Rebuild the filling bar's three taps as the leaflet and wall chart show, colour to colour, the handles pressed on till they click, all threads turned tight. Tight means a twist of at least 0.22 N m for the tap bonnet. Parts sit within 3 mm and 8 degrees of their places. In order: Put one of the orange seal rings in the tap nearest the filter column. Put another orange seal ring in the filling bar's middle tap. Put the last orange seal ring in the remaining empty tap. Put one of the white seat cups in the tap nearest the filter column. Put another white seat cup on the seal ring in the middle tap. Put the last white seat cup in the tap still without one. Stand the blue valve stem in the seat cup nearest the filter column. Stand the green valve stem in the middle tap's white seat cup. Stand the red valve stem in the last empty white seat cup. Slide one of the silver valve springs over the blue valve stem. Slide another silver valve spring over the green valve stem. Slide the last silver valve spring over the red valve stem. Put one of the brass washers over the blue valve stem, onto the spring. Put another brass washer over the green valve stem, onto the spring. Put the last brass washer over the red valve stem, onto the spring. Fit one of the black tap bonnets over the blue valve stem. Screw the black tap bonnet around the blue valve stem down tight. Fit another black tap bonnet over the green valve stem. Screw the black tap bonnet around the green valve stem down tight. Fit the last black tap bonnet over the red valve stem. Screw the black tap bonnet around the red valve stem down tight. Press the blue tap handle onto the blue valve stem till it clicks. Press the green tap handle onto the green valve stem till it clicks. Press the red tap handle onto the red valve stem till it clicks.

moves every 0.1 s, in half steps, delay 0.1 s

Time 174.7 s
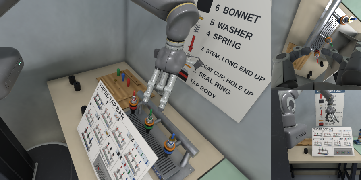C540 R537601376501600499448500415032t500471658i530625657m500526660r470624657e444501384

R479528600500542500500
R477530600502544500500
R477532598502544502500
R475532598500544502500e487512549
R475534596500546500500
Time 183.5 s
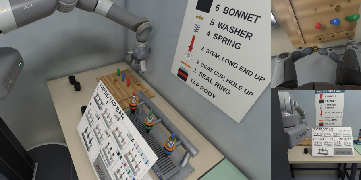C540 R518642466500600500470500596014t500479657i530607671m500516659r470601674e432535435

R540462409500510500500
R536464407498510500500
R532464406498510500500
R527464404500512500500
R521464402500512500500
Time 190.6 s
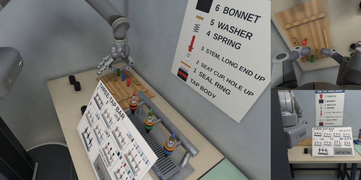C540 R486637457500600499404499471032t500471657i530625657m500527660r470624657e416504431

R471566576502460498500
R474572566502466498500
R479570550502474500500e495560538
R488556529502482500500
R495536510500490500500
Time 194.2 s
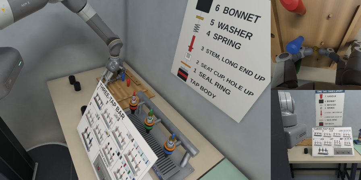C540 R477672478499600500424499436014t500479658i530615665m500516660r470611668e419531445

Ri500492505
hold
R502500502
R502496502
R502492502i500493505m500495498r500497502
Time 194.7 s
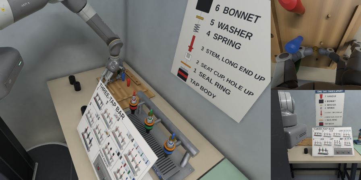C540 R477672478499600499424499436014t500479658i530613666m500516660r470608670e419531445

R502488502
R502484502i500493504
R500482500i500492505
R500486500
hold
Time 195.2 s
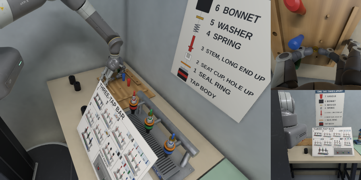C540 R477669478500600500424500436014t500479658i530604671m500516660r470605672e418528444

R500498500
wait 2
R500500498
hold
R500494500
R500486500
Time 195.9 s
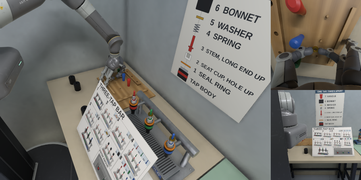C540 R477668478500600500424500436014t500479658i530601674m500516660r470605672e418528444

R500472498500502500500
R500458498500504500500
R500440494500510500500
R497420486500516500500e483438481
R496408474500522500500
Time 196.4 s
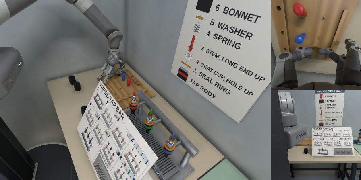C540 R477658477500600500421500439014t500479658i530601674m500516660r470605672e415520443

R495404460500526500500
R495408452498528502500
R496412442498530502500
R499420434498532502500
R499426426498534502500
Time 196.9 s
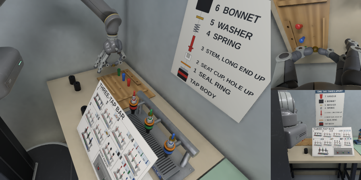C540 R476633466500600501408501461014t500479658i530601674m500516660r470605672e407500434

R501434420500536502500
R504440416500536502500
R512446409498536500500
R516452407498538500500
R520460406498538502500e503474458
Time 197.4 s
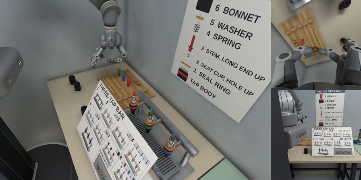C540 R477615444500600501400500494014t500479658i530601674m500516660r470605672e401485422

R527466404498536502500
R535472403498536502500
R538478405498534502500
R544486407498532500500
R550494408500532500500
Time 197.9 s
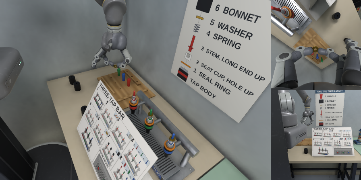C540 R485606417499600501404499529014t500479658i530601674m500516660r470605672e404480412

R556502412500530500500
R560510416498528500500
R561518424498524498500
R557524432500520498500
R545524449500514498500
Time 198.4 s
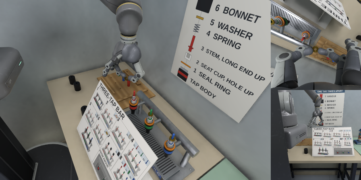C540 R500607393499600500416499554014t500479658i530601674m500516660r470605672e418486408

R530518468500508500500
R515510485
hold
R500500500500500498500
hold
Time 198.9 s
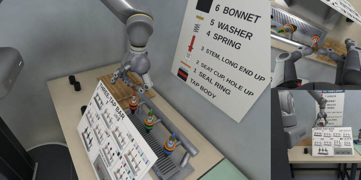C540 R508611385499600501420499560014t500479658i530601674m500516660r470605672e426492406

R500500500
hold
hold
R498512502498500500500
R498524502496500500500
R500528502496500500500
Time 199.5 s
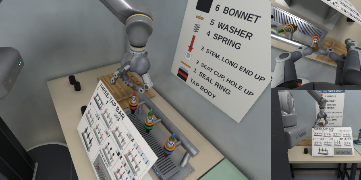C540 R508612385500600500420500560014t500479658i530601674m500516660r470605672e426492407

R500528500
R500526500
R500522498
R500518500t500504498i500499500m500496499
R498514500
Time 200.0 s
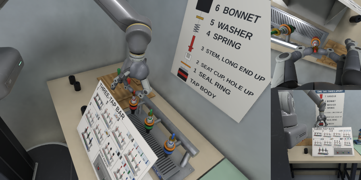C540 R508620385499600498420501560014t500479658i530601674m500516660r470605672e429496409

hold
R500502500
hold
hold
Rt500502498m500496498
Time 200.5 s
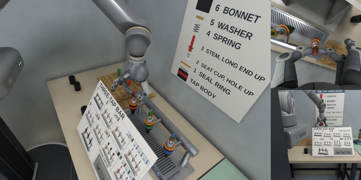C540 R508622385499600498420501561014t500480658i530600674m500517661r470605672e430497409

Rt500501499m500499499
Rt500499500m500501500
Rt500498500m500502500
Rt500496500m500504500
Rt500491500i500509495m500510500r500507495
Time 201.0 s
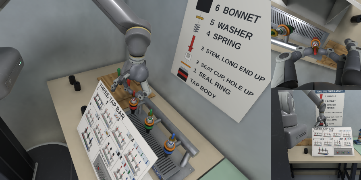C540 R508622385500600498420501560015t500479658i530600674m500517661r470605672e430497409

Rt500493500i500515491r500512492
Ri500516490r500512491
Ri500514490m500502499r500512491
Ri500511492r500508493
R500496500i500508494r500506495
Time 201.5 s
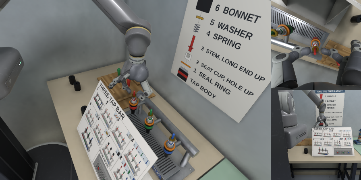C540 R508622385500600498420501560032t500472657i530616664m500527660r470618663e430497409

R500484500r500503497
R500470500r500502498
R500466500i500501499
R500472500
R500486500
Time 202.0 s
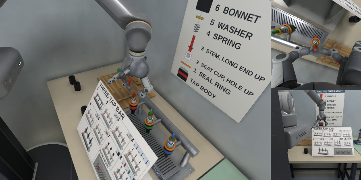C540 R508616385500600499420501560032t500471658i530623658m500527660r470624657e427494409

hold
R500500498
hold
Rt500500501m500500501
Rt500493508i500497502m500506506r500496504
Rt500474519i500490508m500527518r500485512
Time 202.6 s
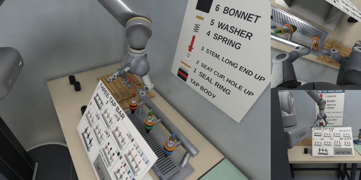C540 R508614385500600498420501560033t500471658i530623658m500527660r470624657e427493408

Rt500454520i500480514m500549519r500475517
Rt500446511i500475514m500554511r500472517
Rt500463502m500537501r500480510
Rr500488505
Rt500491497i500497500m500505498r500495502
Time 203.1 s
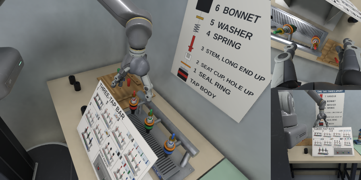C540 R508614385500600498420501560145t500417679i530594678m500585680r470596676e427493408

Rt500494498
R498498504t500500498i500495500m500497499r500495500
R491492517t500510499i500487500m500488500r500488500
R480486531500498500500t500511499i500488500m500488500r500488500
R466484554500496500500t500510500i500489500m500489500r500489500
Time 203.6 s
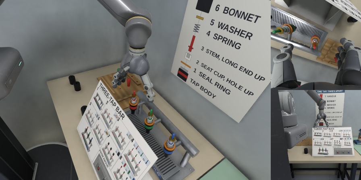C540 R507614387500600499420501561148t500413677i530585678m500585678r470585678e426493409

R455484571500496502500t500508500i500489500m500489500r500489500e455474517
R445490580500494502500t500507500i500488500m500489500r500489500
R442496582500492502500t500506500i500488500m500489500r500489500
R438504582502492502500t500507500i500488500m500489500r500489500
R435510581502492502500t500507500i500488500m500489500r500489500
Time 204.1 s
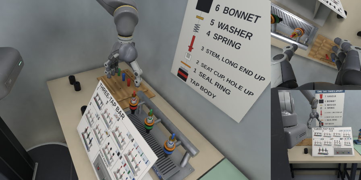C540 R494611406499600499417500556117t500426676i530566678m500566678r470567678e413486414

R433514577500492502500t500508499i500488500m500488500r500489500
R431516575500490504500t500509499i500488500m500488500r500489500
R429522571502490504500t500510500i500488500m500488500r500488500
R429524569502490502500t500510500i500488500m500488500r500488500
R428526565502490502500t500511500i500495500m500490500r500488500
